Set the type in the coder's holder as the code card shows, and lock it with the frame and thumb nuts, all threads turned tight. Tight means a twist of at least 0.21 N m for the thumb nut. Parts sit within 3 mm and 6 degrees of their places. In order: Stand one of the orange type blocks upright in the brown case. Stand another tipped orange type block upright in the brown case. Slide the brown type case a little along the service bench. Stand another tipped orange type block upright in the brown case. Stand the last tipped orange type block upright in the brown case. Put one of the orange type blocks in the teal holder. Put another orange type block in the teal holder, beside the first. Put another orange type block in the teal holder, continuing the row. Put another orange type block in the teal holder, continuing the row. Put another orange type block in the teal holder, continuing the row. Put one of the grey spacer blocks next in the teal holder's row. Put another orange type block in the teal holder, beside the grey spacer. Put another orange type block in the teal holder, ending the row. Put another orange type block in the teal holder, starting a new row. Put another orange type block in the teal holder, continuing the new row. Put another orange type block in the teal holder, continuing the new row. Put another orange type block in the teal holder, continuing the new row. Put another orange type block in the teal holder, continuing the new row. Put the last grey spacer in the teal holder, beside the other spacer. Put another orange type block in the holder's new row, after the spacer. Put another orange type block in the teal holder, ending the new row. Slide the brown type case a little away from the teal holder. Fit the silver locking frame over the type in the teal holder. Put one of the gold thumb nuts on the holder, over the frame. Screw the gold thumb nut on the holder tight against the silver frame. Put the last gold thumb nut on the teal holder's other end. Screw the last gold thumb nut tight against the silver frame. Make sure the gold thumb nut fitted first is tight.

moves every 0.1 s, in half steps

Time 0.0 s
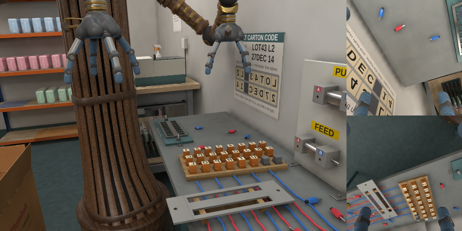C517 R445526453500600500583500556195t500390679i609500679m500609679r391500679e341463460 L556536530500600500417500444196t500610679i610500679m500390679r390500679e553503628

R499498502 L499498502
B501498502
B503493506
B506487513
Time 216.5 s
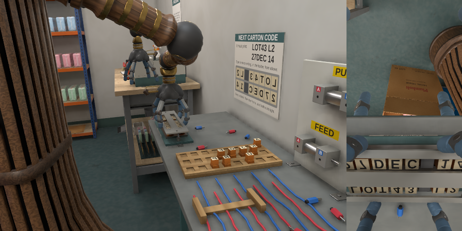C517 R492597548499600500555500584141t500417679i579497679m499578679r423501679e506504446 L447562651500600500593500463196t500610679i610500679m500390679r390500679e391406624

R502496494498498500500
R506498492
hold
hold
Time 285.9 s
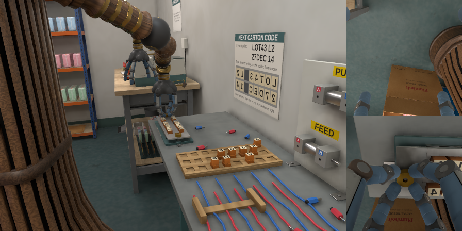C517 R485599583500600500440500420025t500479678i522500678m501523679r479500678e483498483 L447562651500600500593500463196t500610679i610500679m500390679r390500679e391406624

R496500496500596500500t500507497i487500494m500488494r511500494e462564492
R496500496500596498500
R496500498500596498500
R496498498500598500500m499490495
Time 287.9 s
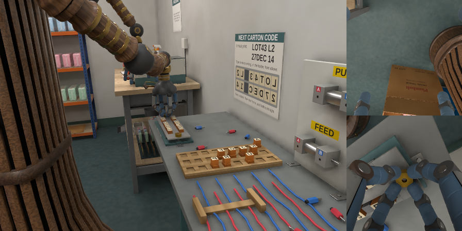C517 R485599583499600500594501533022t500480678i521499678m500521678r479500678e468518480 L446562651500600500593500463196t500610679i610500679m500390679r390500679e391406624

R498498500502596498500e488500507
R498498500502598498500
R498498500502598500500
R498498500500596500500
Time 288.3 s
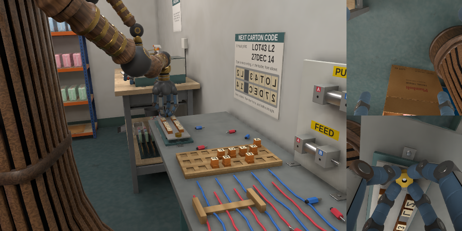C517 R485599583499600500592501460022t500480678i521499678m500521678r479500678e465520480 L447562651500600500593500463196t500610679i610500679m500390679r390500679e391406624

R498498498500596498500
R498498498500596498500
R498498498500596498500
R498498498500596498500t500505497i491502496m500492496r509500495e490498509
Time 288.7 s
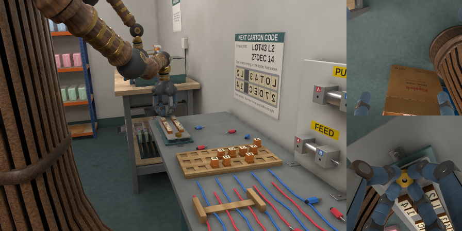C517 R485599583500600500540500409022t500480678i521499678m500522678r479500678e461522481 L447562651500600500593500463196t500610679i610500679m500390679r390500679e391406624

R498498498500568498500t500502499i496501498m500496498r504500498
R498498498500528500500t500499500i500500499m499500500r499500500
Rt500499500i501500500m500501500r499500500
R498496498500498498500t500498500i502500500m500501500r498500500
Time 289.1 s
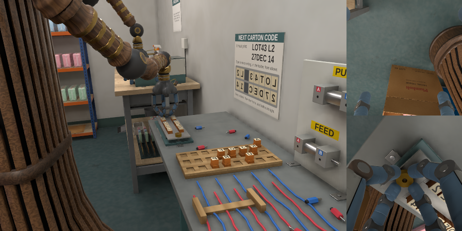C517 R485599583500600500520500402025t500479678i522499678m500523679r478500678e461522481 L447562651500600500593500463196t500610679i610500679m500390679r390500679e391406624

R498496498500468498500t500498500i502500500m500502500r498500500
R498498498502430500500t500498500i502500500r498500500
R498498496502408500500
R498498496500404500500t500499500m500501499
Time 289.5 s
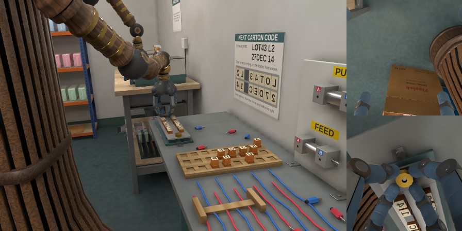C517 R485599583500600501568500426029t500476678i524499678m500525679r475500678e462522480 L447562651500600500593500463196t500610679i610500679m500390679r390500679e391406624

R498498498500404500500
R498498498500402500500t500498500i501500500m500501500r499500500
R498498496500402500500t500498501i502501501
R498496498500404500500t500498501m500501501r498500501e518478507
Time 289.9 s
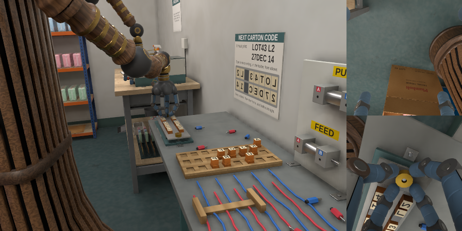C517 R485599583500600500600500492032t500474678i526500678m500526678r475500678e465521480 L447562651500600500593500463196t500610679i610500679m500390679r390500679e391406624

R498496498500404500500
R500496496500404500500
R498498496500404502500
R500498498500404500500
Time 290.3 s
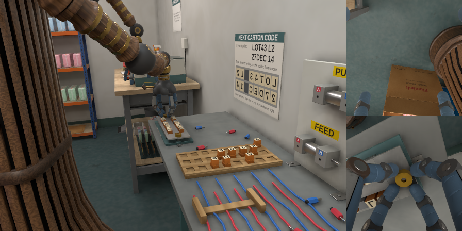C517 R485599583500600500579500562033t500474679i526500679m500527679r474500679e469518480 L447562651500600500593500463196t500610679i610500679m500390679r390500679e391406624

R498498498500404500500
R496498498500404500500
R498498498500404500500
R498496496500402500500e511478511
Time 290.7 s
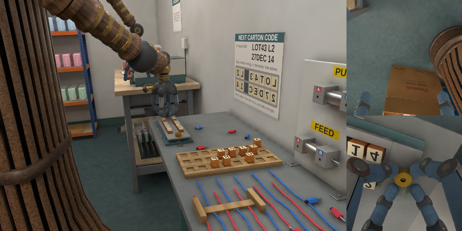C517 R485599583500600500516500599033t500474679i526500679m500527679r474500679e471516480 L447562651500600500593500463196t500610679i610500679m500390679r390500679e391406624

R498496496500402500500
R498498498500404500500
R498498498500404500500
R498496498500404500500
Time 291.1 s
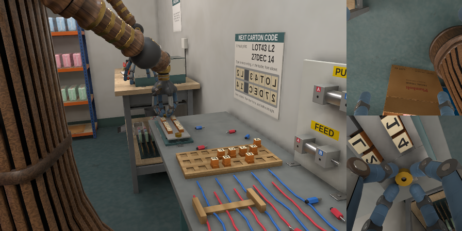C517 R485599583500600500444500583033t500474679i526500679m500527679r474500679e474513480 L447562651500600500593500463196t500610679i610500679m500390679r390500679e391406624

R498498496500404500500
R498498496500404500500e507478510
R498498498500404500500
R498496498500404500500
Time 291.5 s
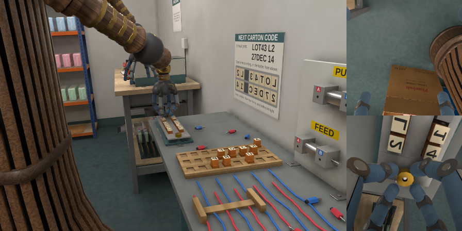C517 R485599583500600500403500523033t500474679i526500679m500527679r474500679e476510480 L447562651500600500593500463196t500610679i610500679m500390679r390500679e391406624

R496498496500404500500
R498496498500402500500
R498496498500402500500
R498498498502404500500
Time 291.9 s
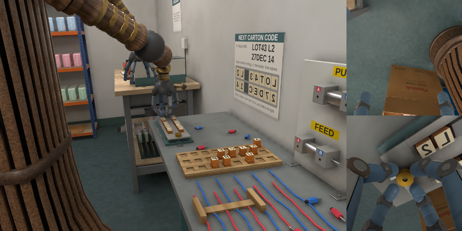C517 R485599583500600500413500451033t500474679i526500679m500527679r474500679e478508481 L447562651500600500593500463196t500610679i610500679m500390679r390500679e391406624

R498500496502404500500t500502500i498500500m500498500r503500500e507482510
R498500496500402500500t500504500i495500500m500495500r506500500e513458517
R498496498500400500500t500504500i495500500m500495500e517438525
R500496498500426500500t500504500i495500500m500495500r506500499e511448521
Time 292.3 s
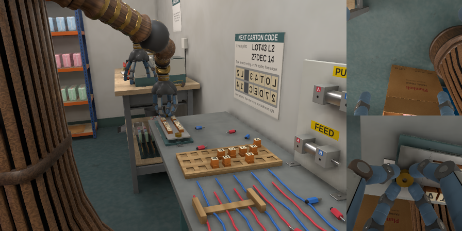C517 R485599583500600500469500405026t500477679i523501680m500523679r478500680e482500482 L447562651500600500593500463196t500610679i610500679m500390679r390500679e391406624

Rt500502500i499500499m500495499r506500499
R498496498502494502500t500502498i495499497m501495497r506500497
Rt500505497i490499495m501491495r510500495
R498496498500502500500t500507496i486499493m500488493r513500493
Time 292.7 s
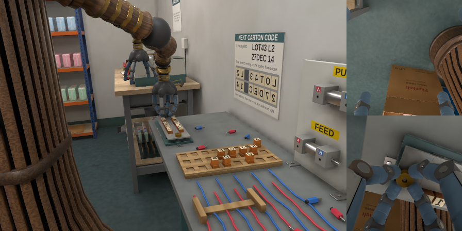C517 R485599583500600500476500403024t500478678i522500679m500522679r479500679e483498483 L447562651500600500593500463196t500610679i610500679m500390679r390500679e391406624

R498496498500528500500e484514507
R498496500500568500500i488500494e470544496
R498494498500594500500r512498493e462558496
R498496498500600498500i488501494
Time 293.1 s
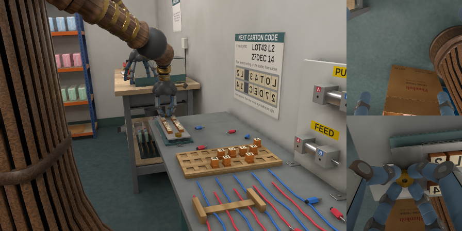C517 R485599583499600500430499429023t500480678i522499679m501522678r480502679e479506481 L447562651500600500593500463196t500610679i610500679m500390679r390500679e391406624

R498496498500600498500i488502494m498488494
R498496498500598498500
R496496498500598500500
R496494498500598500500
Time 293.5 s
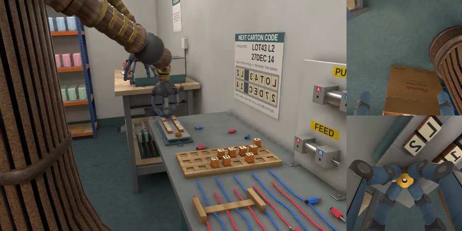C517 R485599583499600500400499497022t500479678i522500679m501521678r480501679e477510480 L447562651500600500593500463196t500610679i610500679m500390679r390500679e391406624

R496494498500596500500
R496496498500596500500
R496494498500596500500i488503494m497489494r512497493
R496494498500596500500
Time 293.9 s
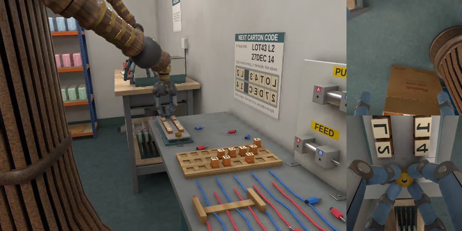C517 R485599583499600500424499565023t500479678i522499679m500521678r479500679e474513480 L447562651500600500593500463196t500610679i610500679m500390679r390500679e391406624

R498496498500596500500
R498494498500596500500e487498511
R496494498500598498500
R498494500500598498500
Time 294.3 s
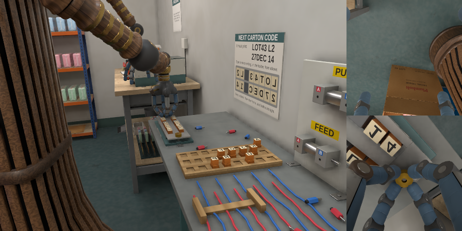C517 R485599583500600500489500599022t500479678i521500679m499521678r479500679e472515480 L447562651500600500593500463196t500610679i610500679m500390679r390500679e391406624

R498494500500596500500i489504494m499490495r513498494
R498494498500596500500
R498494498500596500500
R496496498502596498500
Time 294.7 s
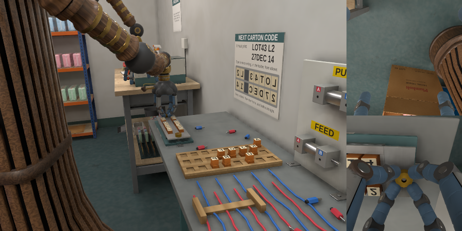C517 R485599583499600500559501581023t500478678i521501678m499521678r479499679e469517480 L447562651500600500593500463196t500610679i610500679m500390679r390500679e391406624

R496496498502598498500e492504506
R498494498500598500500i490501495m500491496
R498494498500596500500
R496494498500596500500
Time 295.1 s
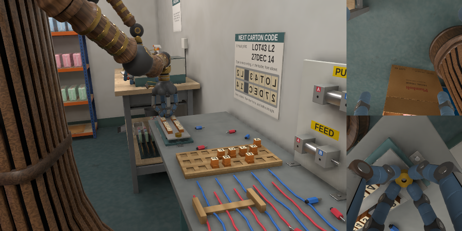C517 R485599583500600500598500519023t500479678i521501678m499521678r479500679e466519480 L447562651500600500593500463196t500610679i610500679m500390679r390500679e391406624

R496496498500596498500
R498496498500596498500
R496494498502596500500
R496494498502598500500i490500495r514499492
